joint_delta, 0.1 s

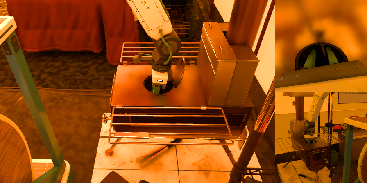R joints 74 78 73 4 37 13, 418 -646 491, 0 14 -99, 100 0 0, 36. Camera -266 -616 1087, 76 4 -65, 3 -100 -2

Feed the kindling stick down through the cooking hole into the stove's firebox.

R500499501500500500500
